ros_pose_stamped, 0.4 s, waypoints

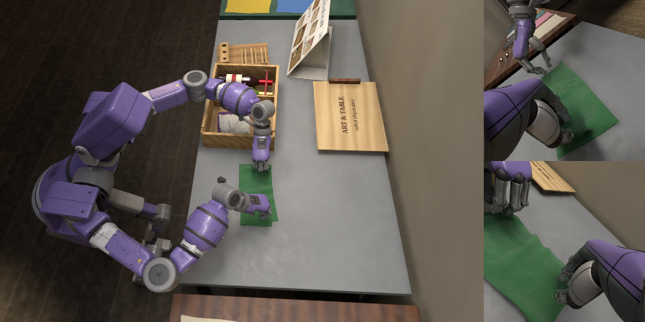R 606 -56 47, -3 -1 -100, 93 36 -4, 12, tips 15 34 124, 21 61 126, 4 61 125, -12 61 122. L 599 151 47, 0 6 -100, -3 100 6, 12, tips 15 -34 124, 20 -60 125, 4 -60 125, -13 -61 122. Base. Camera 656 -617 1202, -9 56 -83, 99 9 -4
right_pose: {position: {x: 0.6060, y: -0.0558, z: 0.0466}, orientation: {x: -0.565, y: -0.825, z: 0.014, w: 0.011}}
right_gripper: {position: 0.0121}
right_thumb: {thumb_x: 0.0151, thumb_y: 0.0337, thumb_z: 0.1240}
right_index: {index_x: 0.0209, index_y: 0.0611, index_z: 0.1256}
right_middle: {middle_x: 0.0037, middle_y: 0.0606, middle_z: 0.1253}
right_ring: {ring_x: -0.0125, ring_y: 0.0606, ring_z: 0.1220}
left_pose: {position: {x: 0.5987, y: 0.1508, z: 0.0472}, orientation: {x: 0.014, y: -0.999, z: -0.029, w: 0.000}}
left_gripper: {position: 0.0115}
left_thumb: {thumb_x: 0.0148, thumb_y: -0.0337, thumb_z: 0.1240}
left_index: {index_x: 0.0205, index_y: -0.0602, index_z: 0.1250}
left_middle: {middle_x: 0.0037, middle_y: -0.0603, middle_z: 0.1252}
left_ring: {ring_x: -0.0126, ring_y: -0.0610, ring_z: 0.1218}
base: {forward: 0.0000, left: 0.0000, turn_left: 0.000}

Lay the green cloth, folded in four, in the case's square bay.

right_pose: {position: {x: 0.6062, y: -0.0584, z: 0.0506}, orientation: {x: -0.565, y: -0.825, z: 0.014, w: 0.011}}
right_thumb: {thumb_x: 0.0151, thumb_y: 0.0327, thumb_z: 0.1240}
right_index: {index_x: 0.0209, index_y: 0.0606, index_z: 0.1256}
right_middle: {middle_x: 0.0037, middle_y: 0.0608, middle_z: 0.1252}
right_ring: {ring_x: -0.0125, ring_y: 0.0616, ring_z: 0.1220}
left_pose: {position: {x: 0.5986, y: 0.1485, z: 0.0498}, orientation: {x: 0.014, y: -1.000, z: -0.028, w: 0.001}}
left_gripper: {position: 0.0139}
left_thumb: {thumb_x: 0.0148, thumb_y: -0.0317, thumb_z: 0.1239}
left_index: {index_x: 0.0215, index_y: -0.0622, index_z: 0.1250}
left_middle: {middle_x: 0.0037, middle_y: -0.0623, middle_z: 0.1252}
left_ring: {ring_x: -0.0126, ring_y: -0.0630, ring_z: 0.1218}
